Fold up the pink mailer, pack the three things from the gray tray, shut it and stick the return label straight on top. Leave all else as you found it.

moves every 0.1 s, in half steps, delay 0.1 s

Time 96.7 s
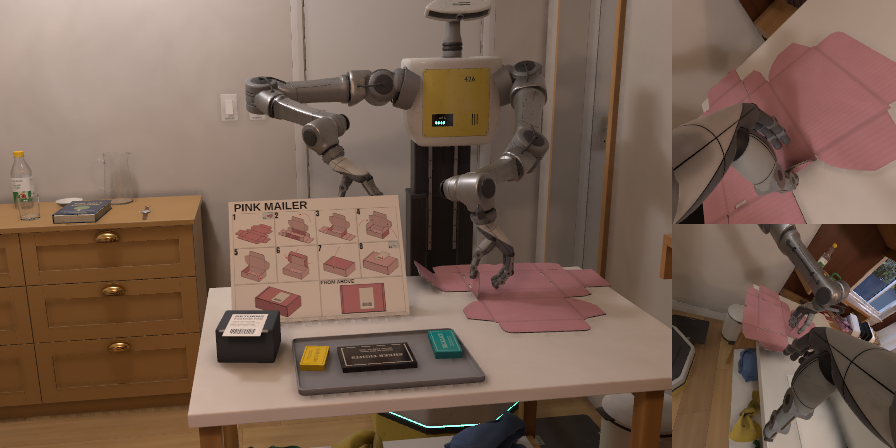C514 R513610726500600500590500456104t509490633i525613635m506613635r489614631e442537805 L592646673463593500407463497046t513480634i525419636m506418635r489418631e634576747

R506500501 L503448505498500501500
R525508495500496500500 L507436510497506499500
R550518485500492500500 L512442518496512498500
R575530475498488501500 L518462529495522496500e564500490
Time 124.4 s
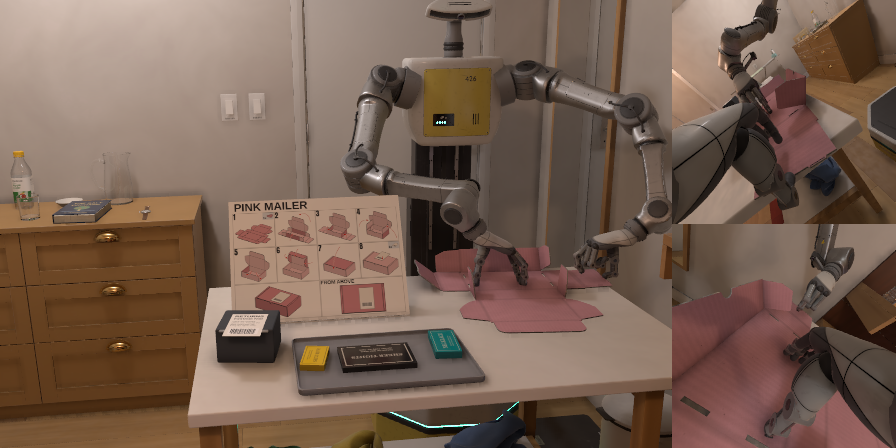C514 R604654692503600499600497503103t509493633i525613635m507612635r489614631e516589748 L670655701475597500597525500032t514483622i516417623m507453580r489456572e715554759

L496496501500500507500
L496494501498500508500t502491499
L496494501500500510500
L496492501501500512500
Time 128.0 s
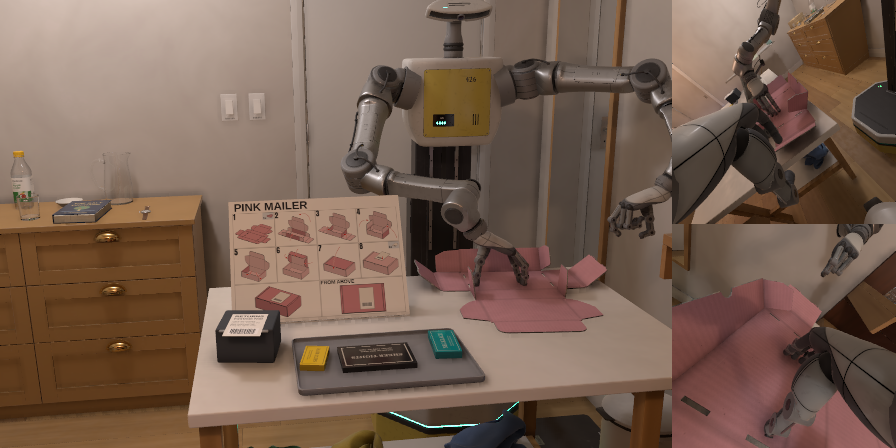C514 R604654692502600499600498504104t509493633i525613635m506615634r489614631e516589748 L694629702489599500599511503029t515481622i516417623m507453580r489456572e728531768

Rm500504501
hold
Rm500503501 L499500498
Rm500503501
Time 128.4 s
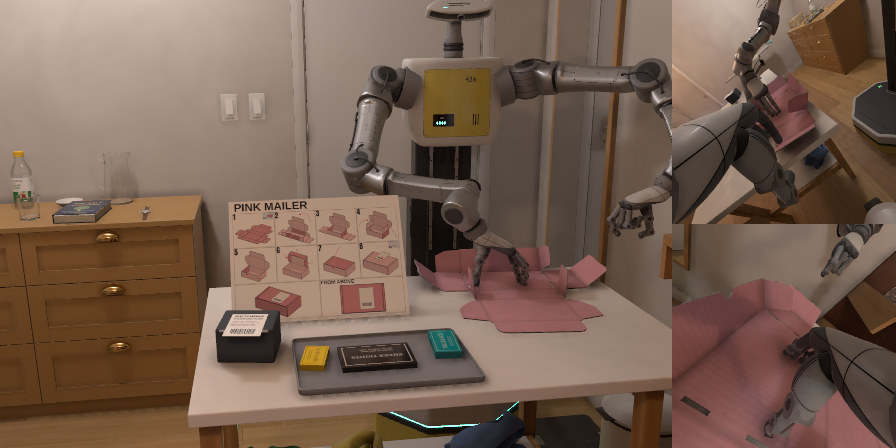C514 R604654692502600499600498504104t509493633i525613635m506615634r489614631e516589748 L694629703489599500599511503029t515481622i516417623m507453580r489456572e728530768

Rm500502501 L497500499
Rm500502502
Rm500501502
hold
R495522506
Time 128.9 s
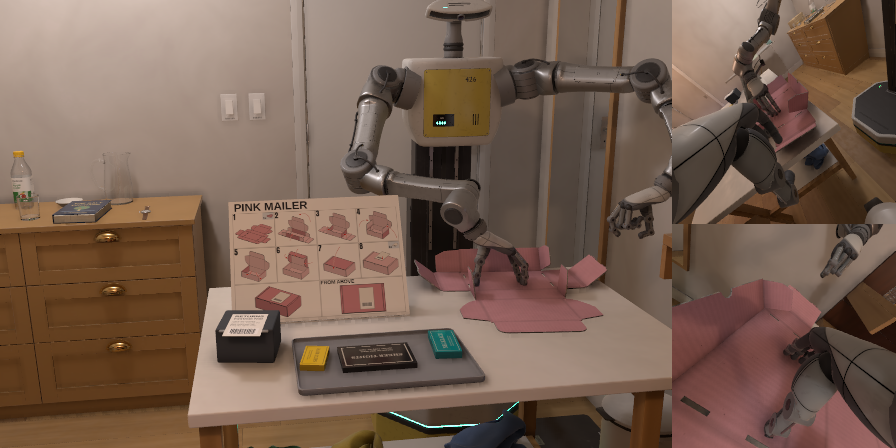C514 R604654692502600499600498504104t509493633i525613635m506615635r489614631e516589748 L694629702489599500599511503029t515481622i516417623m507453580r489456572e728531768

Rm500500501
hold
Li500499500
Rm501499501 Lt501489503i500490502m500500508r500501502
Lt506460504i502467503m498485537r500502519
Lt511434493i507443492m497436554r496471552
Rm501498502 Lt513431479i508447483m498390524r493414548
Lt510454477i510464480m500404494r493394515
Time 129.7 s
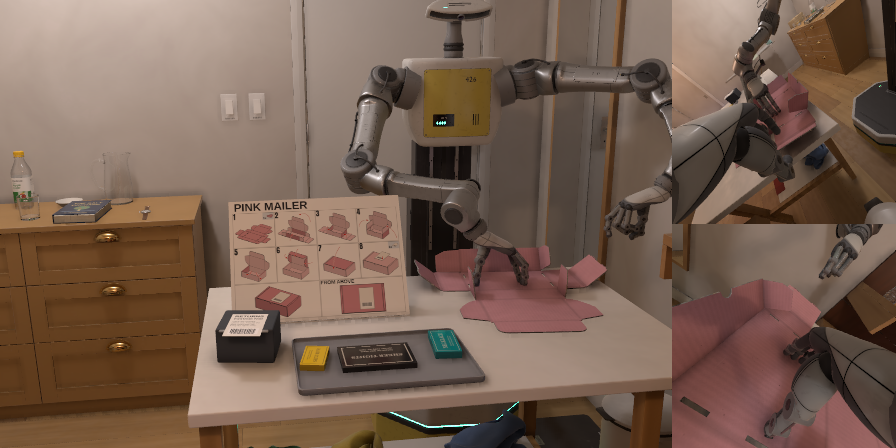C514 R605654692502600499600498503104t509493633i525613635m506615635r489614631e516589748 L694629702489599500599511503022t522432625i520370623m504416633r487446612e728531768

Li507485488m501449478r496418482
Rm501497502 Lt502491491i504493493m501486489
Lt501495495m500494494r499489490
Lm500495495r500497496
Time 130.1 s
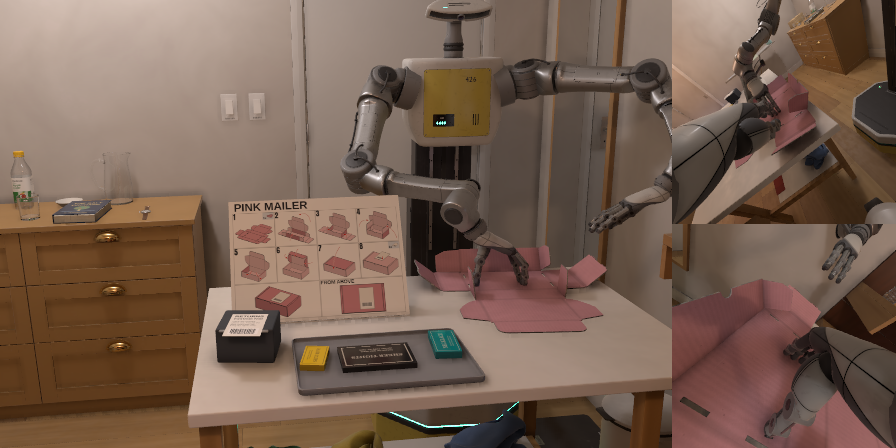C514 R605654692502600499600498503104t509493633i525613635m506614635r489614631e516589748 L694629702489599500599511503039t530398604i528346606m505339615r481346608e728531768

Rm501496502 L508516502m500496496r500497496
L521538505r500499499
L534566508
L546584510r500501501
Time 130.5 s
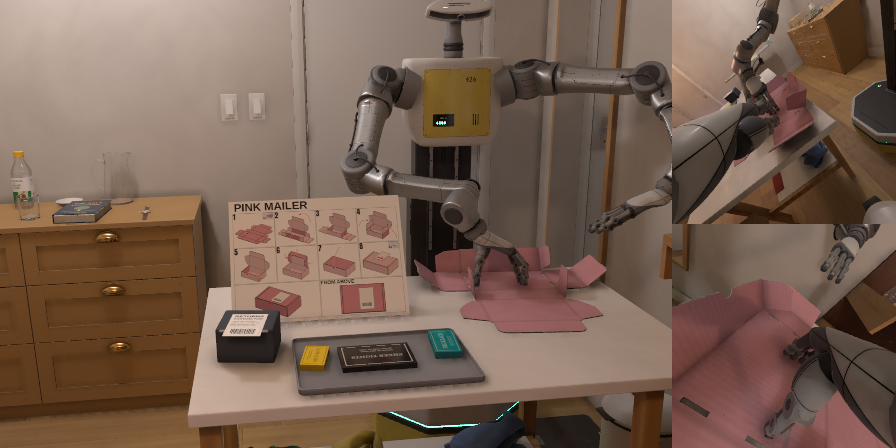C514 R605654692502600499600498503104t509492633i525613635m506614635r489614631e516589748 L696632703489599500599511503040t530396602i529345604m505335610r481342604e728534768

Rm501495501 L550594512r500499498
L548596513r500499498
Rm501495502 L527590511r499500500
L501578509r500501501
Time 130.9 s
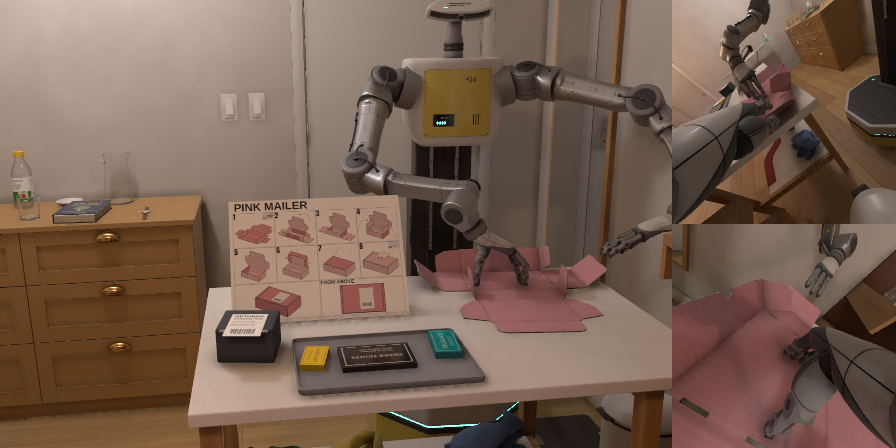C514 R605654692502600499600498503104t509492633i525613635m506614635r489614631e516589748 L705651705489599500599511503040t530396601i529345604m505334610r481342604e725550767

Rm501495502 L472552505
L449528503
Rm501494502 L435508501
L433500502e494480487
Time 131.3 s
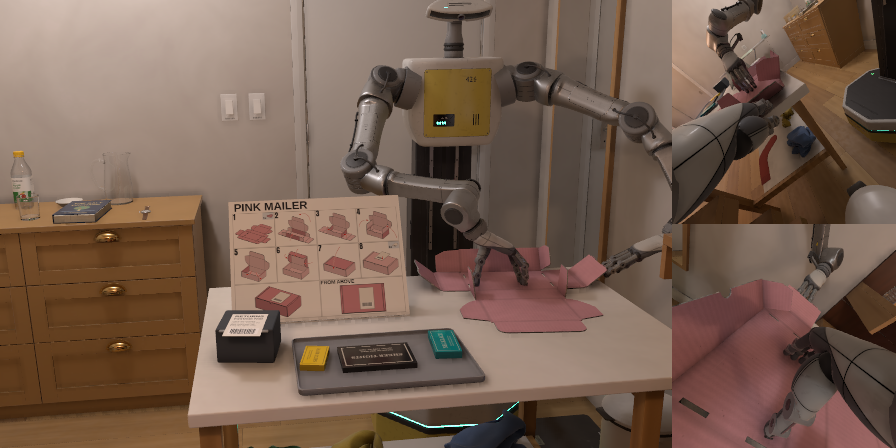C514 R605654692502600499600498503104t509492633i525613635m506614635r489614631e516589748 L702663706489599500599511503039t530395601i529345604m505334610r481344605e721560767

L435492501
L434482499
Rm501493502 L438468501
L442452501
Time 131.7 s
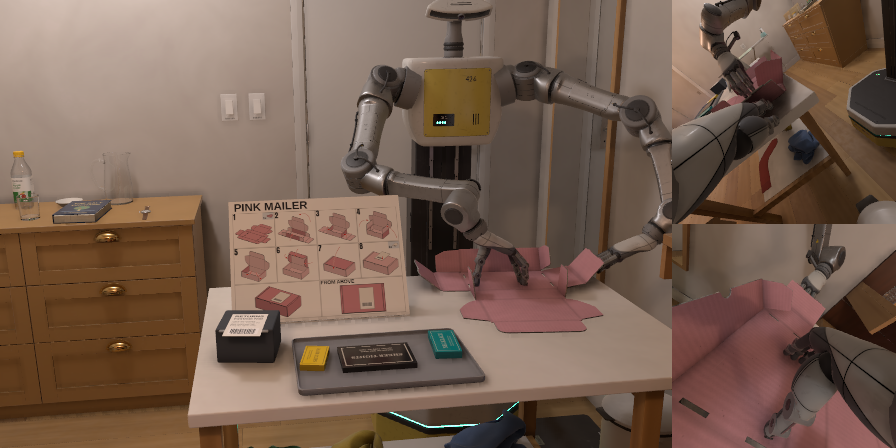C514 R605654692502600499600498503104t509492633i525613635m506614635r489614631e516589748 L689662706490599500599510503039t530395601i529345604m505336612r481344605e721555764

L442450501m500497497
Rm501493503 L435458501m500497496
L433474502m500496496
L435486501m500495495
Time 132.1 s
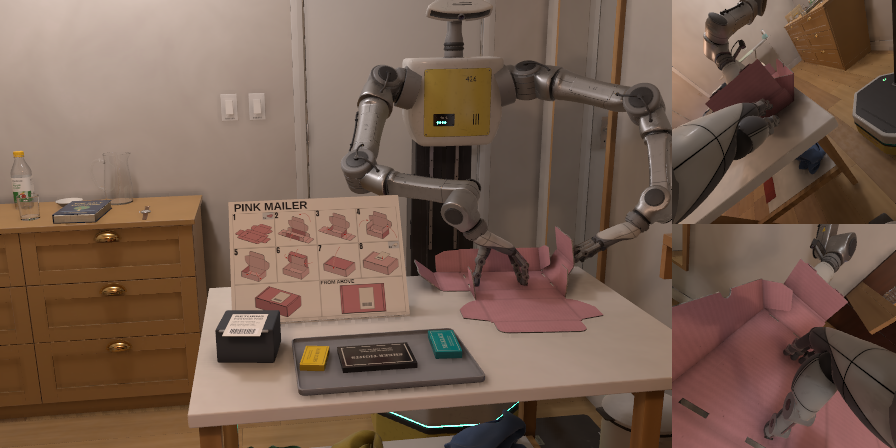C514 R605654692503600499600498503104t509492633i525613635m506614635r489614631e516589748 L675653706490599500599510503038t530395601i529345604m505337613r481343605e721545763

L453496503m500495495
Rm501492502 L478498500
L514500500m500498498
L549502500m500499498
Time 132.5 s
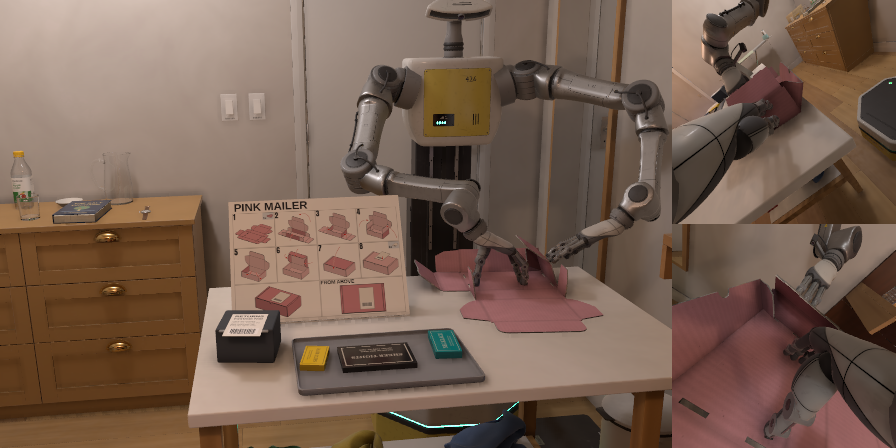C514 R605654692503600499600497503104t509492633i525613635m506614635r489614631e516589748 L668652706490599500599510503039t530395601i529345604m505335612r481343605e720545761

L576512501m500499498
L589522499m500498497
L591508498e507516510
L587480499m500501500e511494509
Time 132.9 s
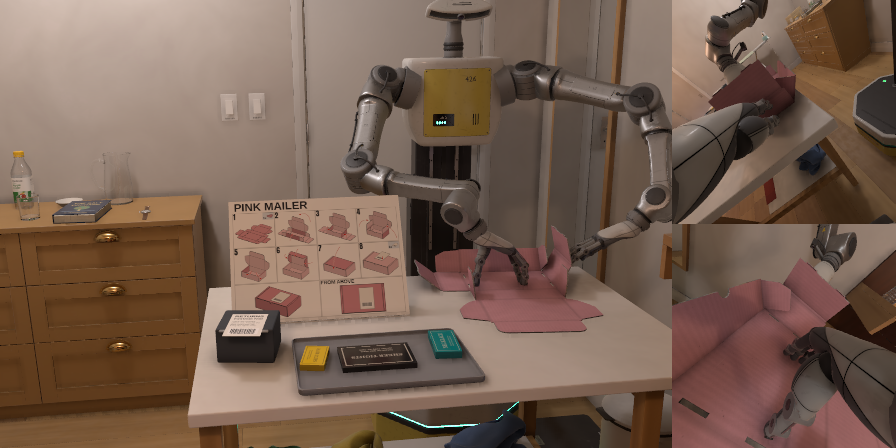C514 R605654692503600499600497503104t509492633i525613635m506613635r489614631e516589748 L681654706489599500599511503040t530395601i529345604m505333609r481343605e723548765

Rm501492502 L574464498m500502502e513480513
L558466499e510486508
L534480501
Rm501491502 L513490501
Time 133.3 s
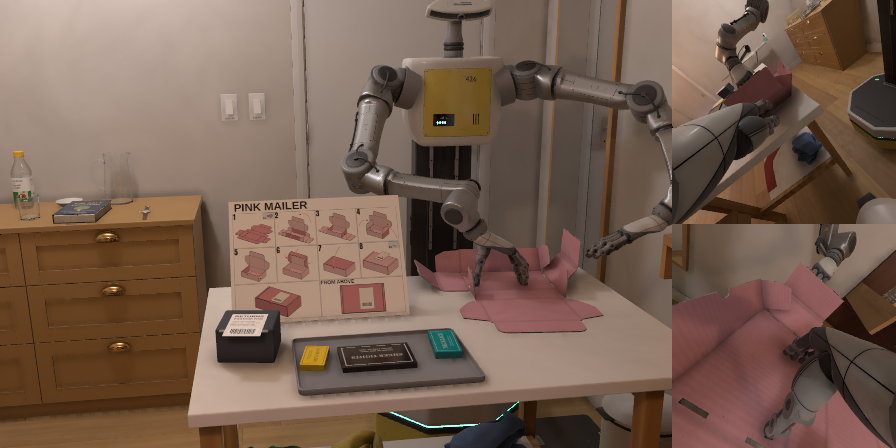C514 R605654692503600499600497503104t509492633i525613635m506613635r489614631e516589748 L697649706489599499599511503040t530395601i529345604m505334610r481343605e726545767

hold
hold
hold
Lt500502502i500501502
Lt495519517i499509510m500506506r500507507
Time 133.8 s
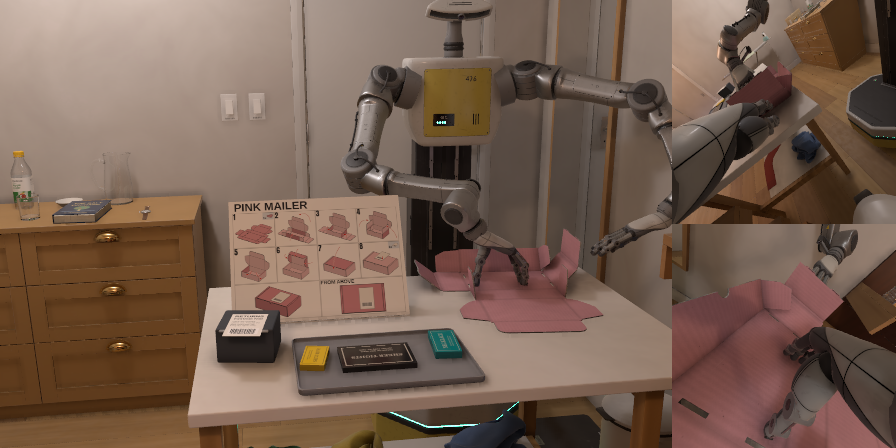C514 R605654692503600499600497503104t509492633i525613635m506613635r489614631e516589748 L699648706489599500599511503039t530396601i529345604m505334610r481343605e726544768

Lt488555533i499522520m501519516r502545525
Lt482590532i498530524m502533521r506594510
Rm501490502 Lt484590516i498529519m502543518r508601463
Li499518510m501532510r506563442
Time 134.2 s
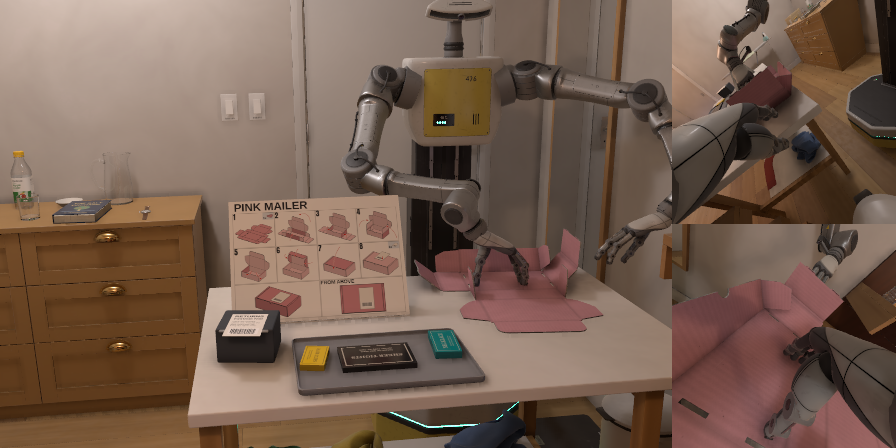C514 R605654692503600499600497503104t509492633i525613635m506613635r489614631e516589748 L699648706489599500599511503069t519445633i527366623m506354626r484394630e726544768

Lt495532494i499512505m500518503
Lt498513497
Lm500502500r500500497
hold
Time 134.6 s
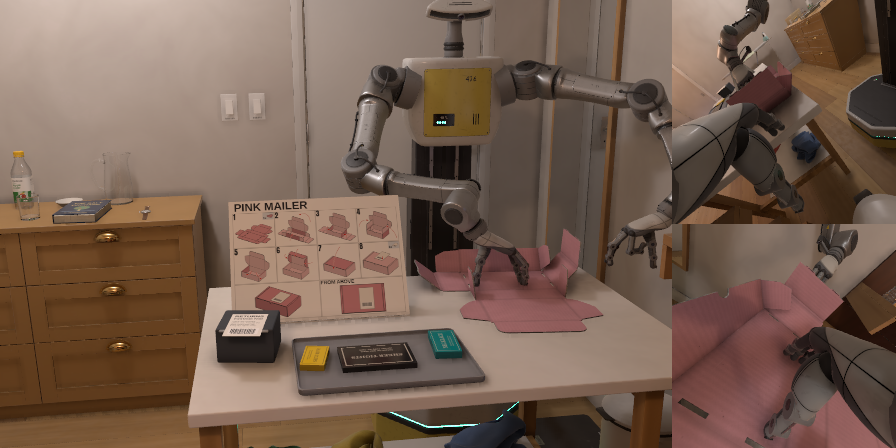C514 R605654692503600499600497503104t509492633i525613635m506613635r489614631e516589748 L699648706489599500599511503104t509510633i526387634m507387635r490457572e726544768

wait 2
R487498509503502505500 L493472500
R481476515502506503500 L484444501
R460460530499516498500t500500501 L474414501
R443454548497528492500t499497500m499503499 L466400504
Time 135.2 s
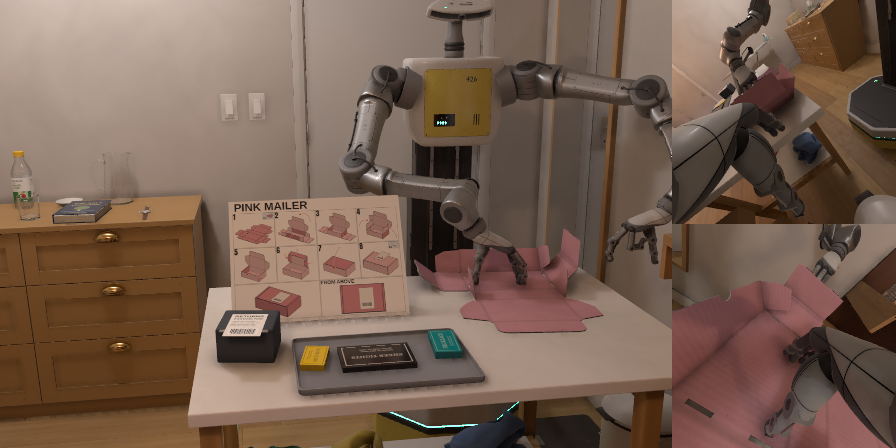C514 R603653693502600500600498501099t509494633i525613635m507605637r489614631e513589749 L698643706490599500599510503104t509510633i526387634m507387635r490457572e728540769

R430456560498534489500t499496500m499508498 L448404502
R430458560497536488500 L427422497502500499500e488442489
R430460557497536488500m500505499 L408452490501500497500
R432462556495536486500 L396472486501502497500
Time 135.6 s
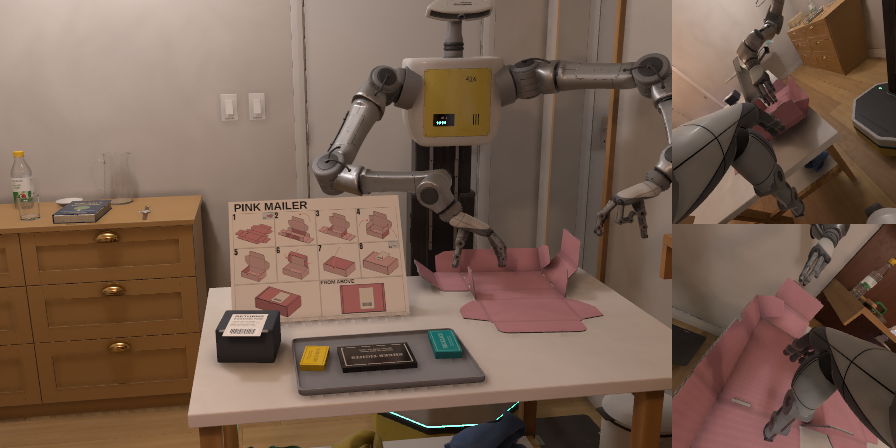C514 R590642705509599495597490477104t509490633i525613635m506611635r489614631e489594766 L685623705491600499600509503104t509510633i525387634m507387635r490457572e728523769

R430460557495536486500 L389482486501502497500
R430460560497536488500 L389480486499502496500
R430458560497536488500 L388482489499502496500
R433460558497536488500 L388486489
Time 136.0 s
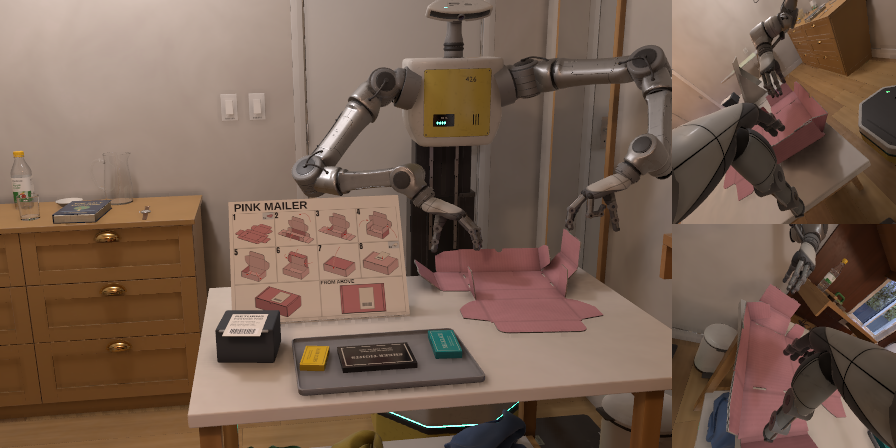C514 R576634716516598489586481453104t509490633i525613635m507613635r489614631e476599788 L663620701494600500600506502104t509510633i525387634m507387635r490457572e720520760

R445468550498530489500 L389498486501502497500
R459478535498522494500 L392510484499500496500e428502445
R476488519498512497500 L399532484499500496500
L409552485498502497500
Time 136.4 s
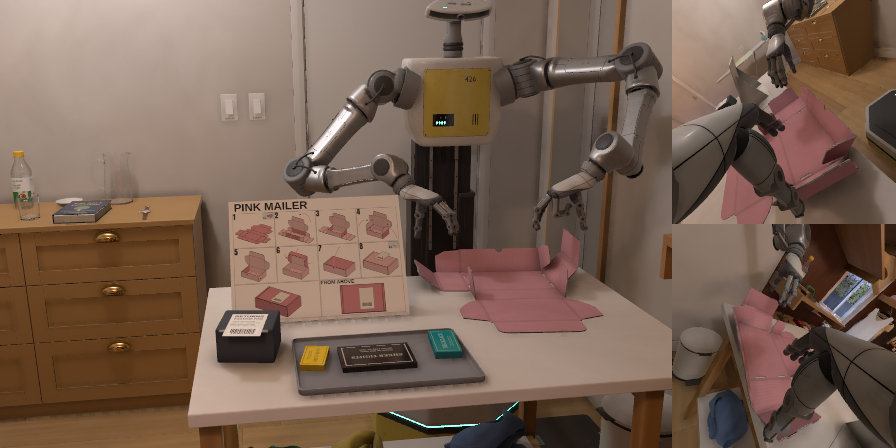C514 R567628724520597484575474439104t509490633i525613635m507613635r489614631e471602802 L643620699497600501600503501104t509510633i525387634m507387635r490457572e710519752

L427576485
L444590485499500498500
R502498503 L460600488499500498500
L473600489
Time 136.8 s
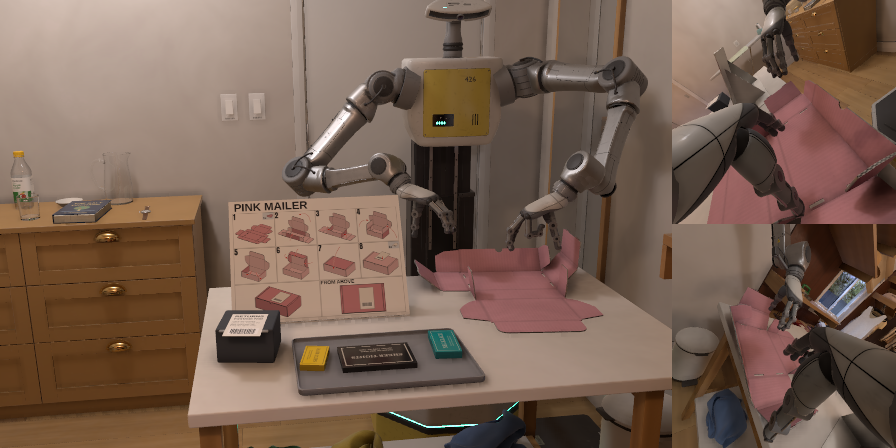C514 R566628724520596483574474438104t509490633i525613635m507613635r489614631e471602804 L627634695499600501600501500104t509510633i525387634m507387635r490457572e696530743

L485588493497500499500
L493572497
L500554500
L504540502
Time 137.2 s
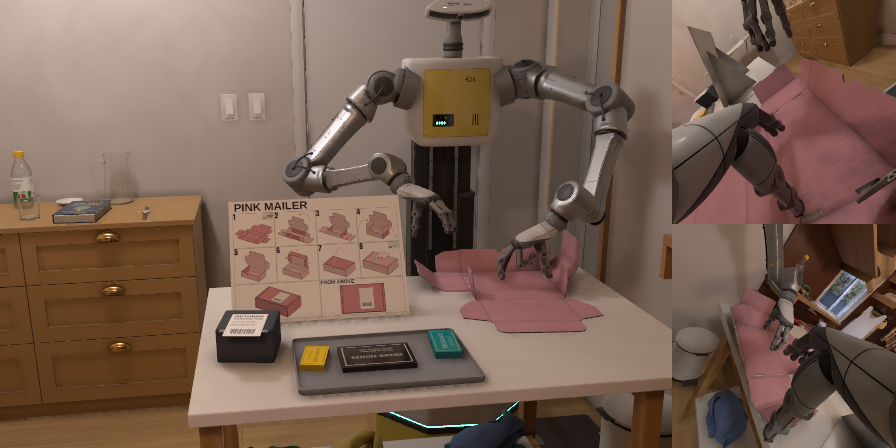C514 R566628724520596483574474438104t509490633i525613635m507613635r489614631e471602804 L623652693500600501600500500104t509510633i525387634m507387635r490457572e689546741

L505524504
hold
Lm499501502
hold
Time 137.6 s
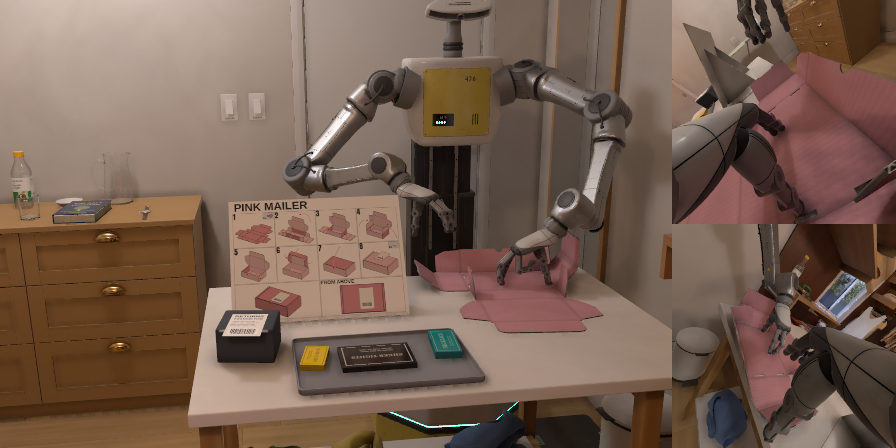C514 R566628725520596483574474438104t509490633i525613635m507613635r489614631e471602804 L622655693498600499600502500104t509510633i525387634m507387634r490457572e689550742

hold
hold
Lm498500502
R501500497 Lm498500503
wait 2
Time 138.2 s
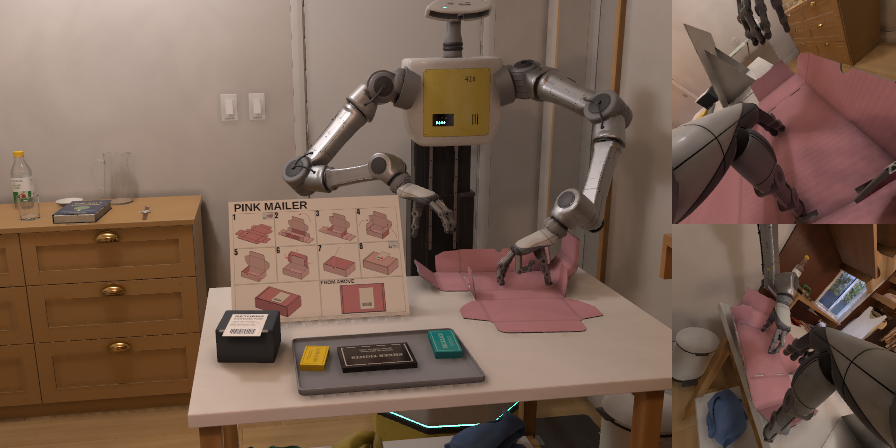C514 R566628725520596483574474438104t509490633i525613635m507613635r489614631e471602804 L622655693497600499600503500104t509511633i525387634m508387634r490457572e689550742

hold
Rm500499500 Lt500499500
Ri498500500m499484499r500491501 Lm497500502
Ri495500500m498451483r499460495
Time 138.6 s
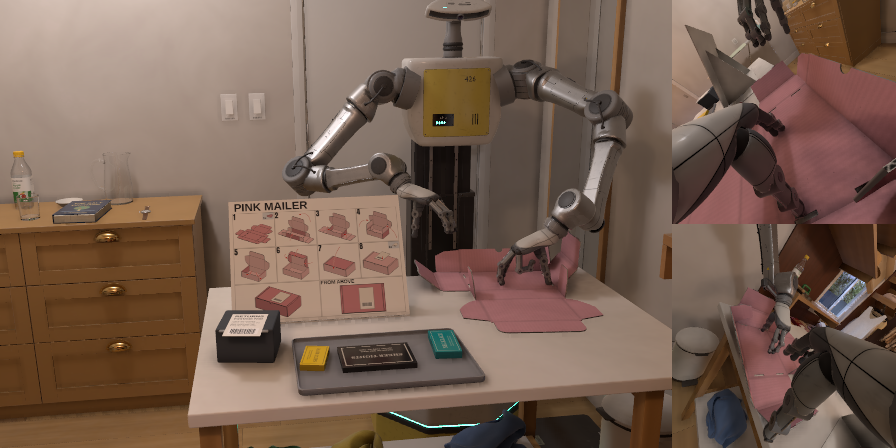C514 R566628724520596483574474438104t509490633i525613635m507612635r489614631e471602803 L622655693497600499600503500104t509511633i525387634m508387635r490457572e689551742

Ri493499500m499443462r500434467
Ri494499500m502456450r501444446 Lt500498500
Rm502482463r502473452
Rm501495483r501495475
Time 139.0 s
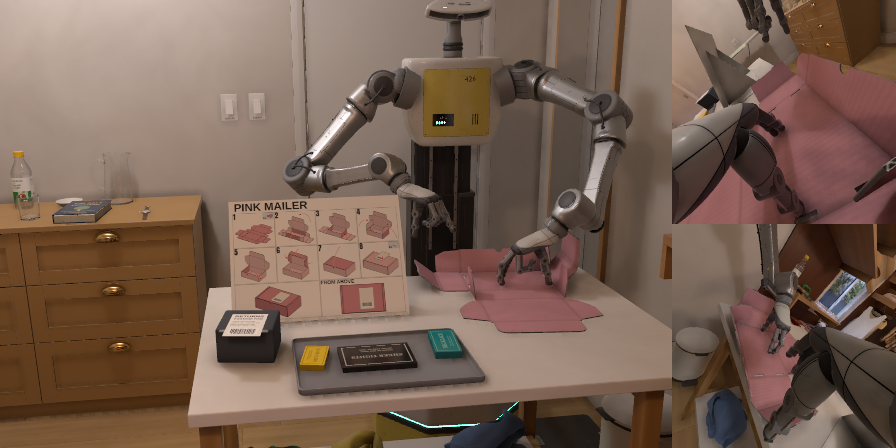C514 R566628724520596483574474438075t509490633i517612634m506549590r489544589e471602803 L623655693497600499600503500104t509511632i525387634m507387635r490457572e689551743

Rm500499495 L502522503t500497501m497500502
Rr500500495 Lt501495501
hold
hold
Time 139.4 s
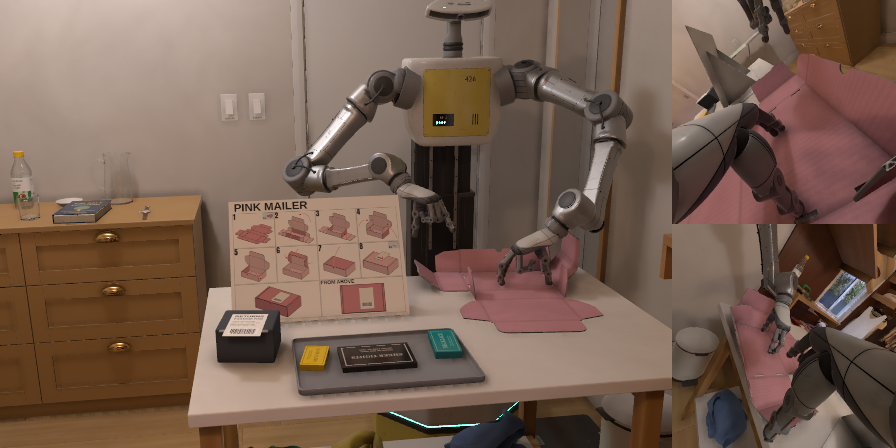C514 R566628724520596483574474438073t509490633i517612634m507547581r489543573e471602803 L623655693496600499600504500104t509511632i525387634m507387636r490457572e689551743

hold
R502512503500502500500t501505501i500498501
R503522505t501508501i499494501
R505528507500504500500t502510501i500491501 Lm496501501
R503530505499504498500t502510500i500490500
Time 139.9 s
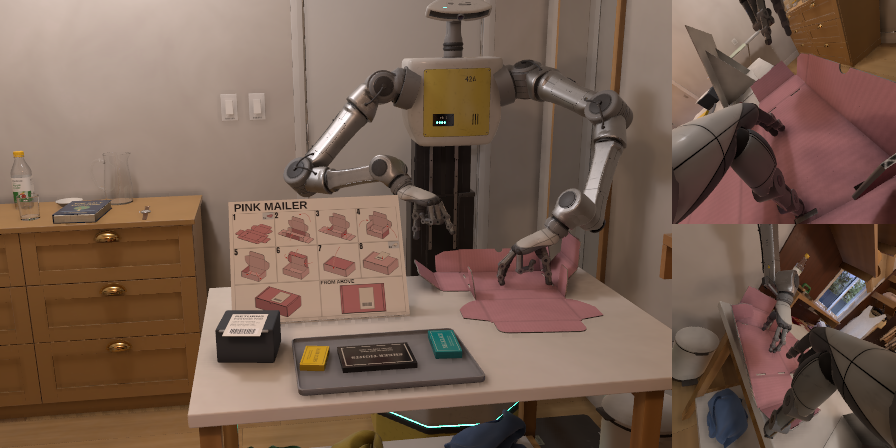C514 R566631725520596483573474437064t510496634i516607635m507547581r489543572e473604806 L623654693497600499600503500104t509510632i525387634m507386636r490457572e689551742

R505532507499504498500t502510500i500490500
R506530505499504498500t502509497i500490498
R506528505500506500500t502509493i500490494 Lm496502502
R507530503499506498500t503510490i500490491
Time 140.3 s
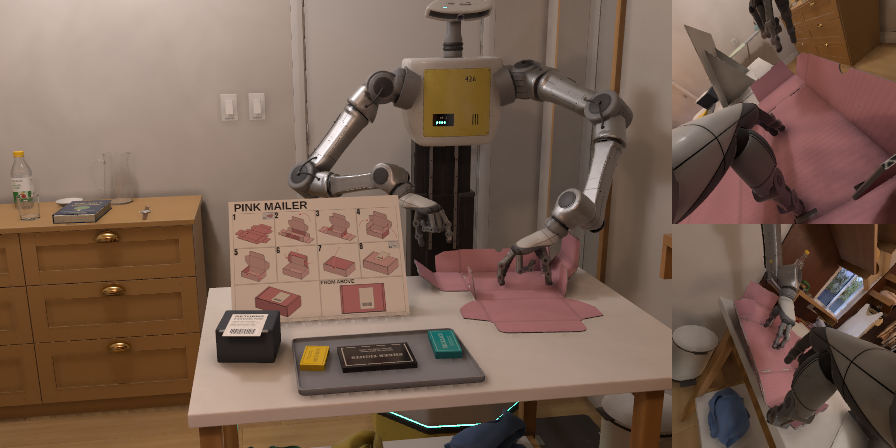C514 R567636726520596482571473435047t512507634i516595635m507547581r489543572e475607810 L623655693497600499600503499104t509510632i525387634m507386635r490457572e689551742

R507530503497506499500t502506493i500493492
R508530502497506499500t501504495i500496495
R508528502497508499500t501502497i500497497 Lm496503502
R510528500499508498500t500504502i501495500m500500499r500500499
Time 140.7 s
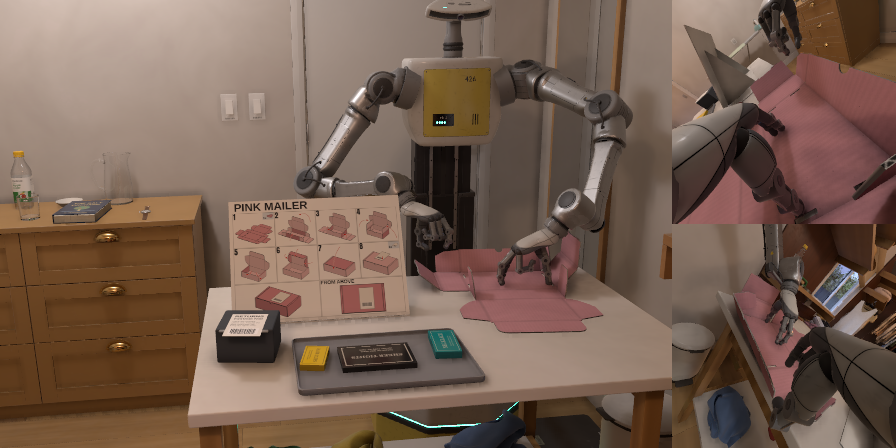C514 R569642727520596480568471433032t514517624i516584625m507547581r489543572e480612814 L623655693497600499600503499104t509510632i525387634m507386635r490457572e689551742

R511528498498508497500t500498502i500499499
R513526494498510497500t500500499
R514526495497510499500t500506499i500494498m500500499r500501499
R514522495497510499500t501501498i500501500m500500501r500500501
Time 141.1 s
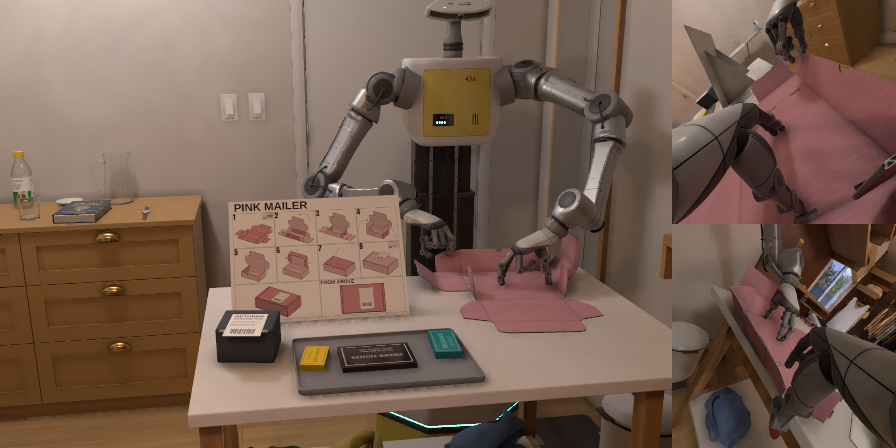C514 R571648726520595477563469429030t514518624i517581624m507547580r489543571e486617819 L623655693497600499600503499104t509510632i525387634m507386635r490457572e689551742

R514520493496510498500i500502500m500500501r500500501 Lm496504502
R513518491498510497500
R515516487496510498500
R516512481
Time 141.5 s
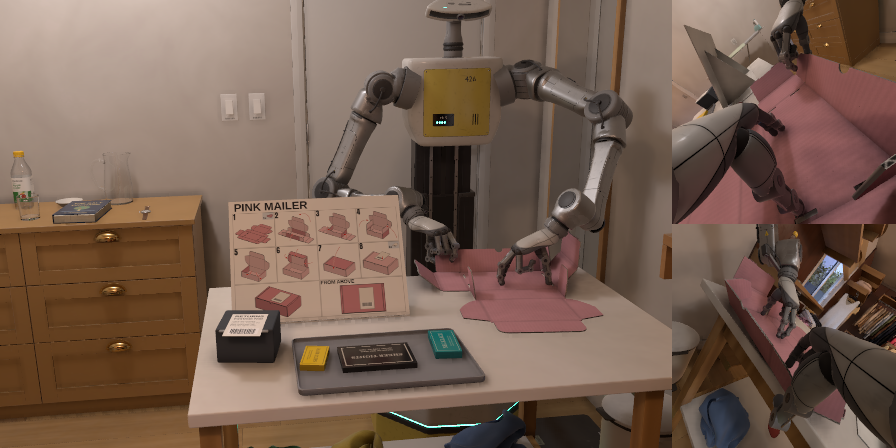C514 R574652725520595474558467425029t515519622i517582624m507547580r489543571e495622824 L623655693497600499600503499104t509510632i525387634m507386635r490457572e689551742

R515500468499494498500
R508488456499480498500
R505482458500472500500 Lm496505502
R508482470500468500500
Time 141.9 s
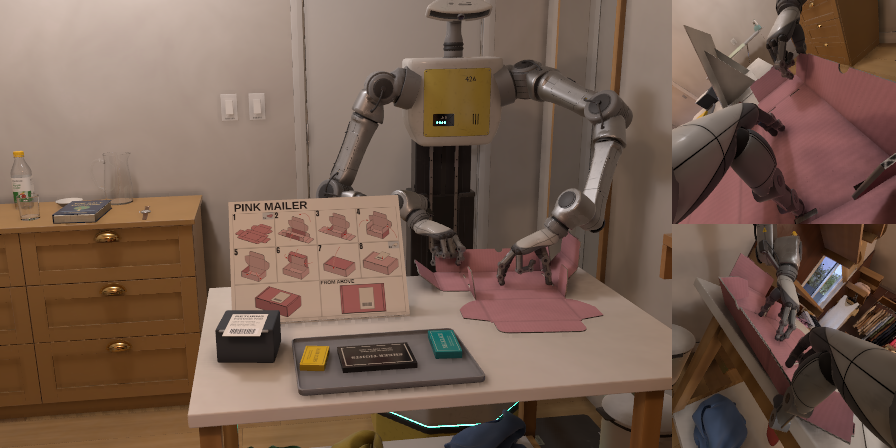C514 R578652718522594474562465430030t514519622i517582623m507547580r489543571e492619812 L623655693497600499600503499104t509510632i525387634m507386635r490457572e689551742

R512482479500466500500
R512482482502466499500t500501500 L502522503
R516482484502466499500
R517484486502468499500t501502500
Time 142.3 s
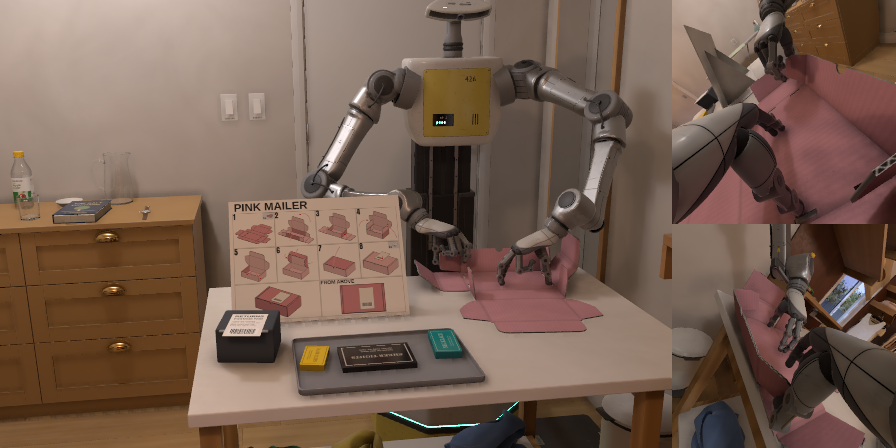C514 R580649714527594479575466444031t514517622i517582623m507547580r489543571e484611798 L623655693497600499600503499104t509510632i525387634m507387635r490457572e689551742

R522486490502468499500
R523488491502466499500t501503499 Lm497505503
R526488492502466499500
R529488492502468499500 Lm497506503
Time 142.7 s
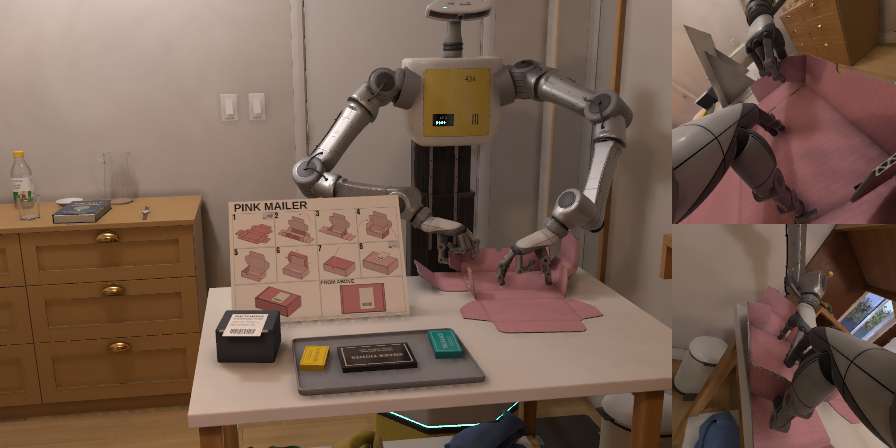C514 R585647712531594485586466462030t514518622i517582623m507547580r489543571e479597781 L623655693497600499600503499104t509510632i525387634m507387635r490457572e689551742

R544490497502470499500
R560496503501472502500
R569506516502478503500
R570518527502484506500
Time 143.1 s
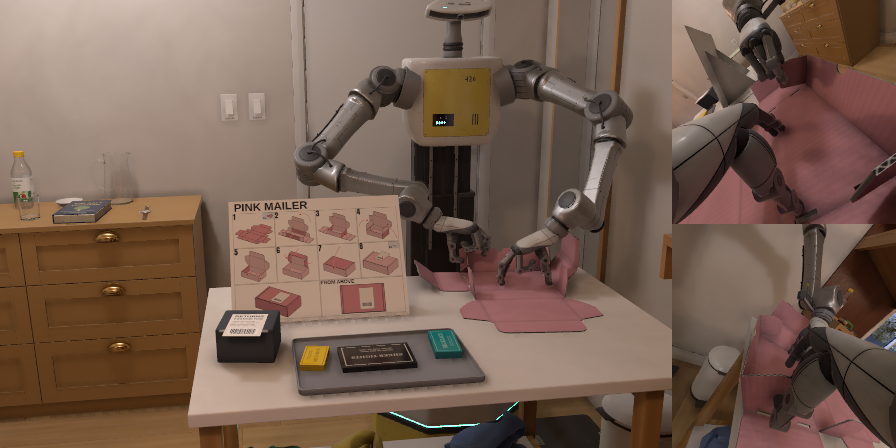C514 R594645712534594492592466481029t515519622i517582623m507547580r489543571e482585764 L623655693497600499600503499104t509510632i525387634m507387635r490457572e689551742

R559526537501490509500
R542522537502492511500
R514492520
R487456499t500501501 Lm497506502
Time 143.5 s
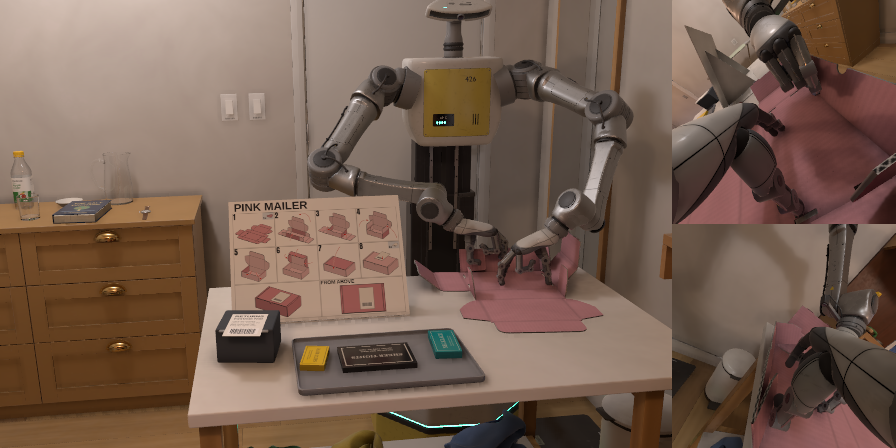C514 R605649719529596496595471489028t515520622i517582623m507547580r489543571e491590761 L623655693497600499600503499104t509510632i525387634m507387635r490457572e689551742

R470432499500500500500t500500501
R463426506
R465436512t500499500
R474452511t500499500 Lm497507502
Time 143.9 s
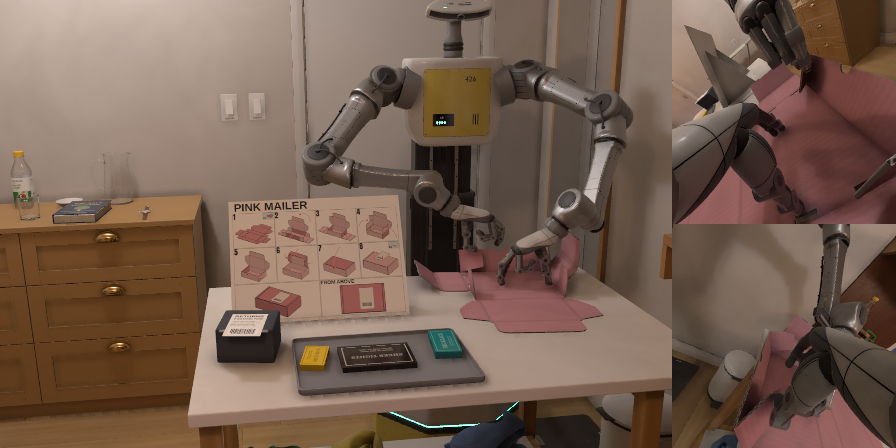C514 R601638719528596496595472490028t515520622i517582623m507547580r489543571e485584760 L623655693497600499600503499104t509510632i525387634m507387635r490457572e689551742

R486474507
R494490502
hold
hold
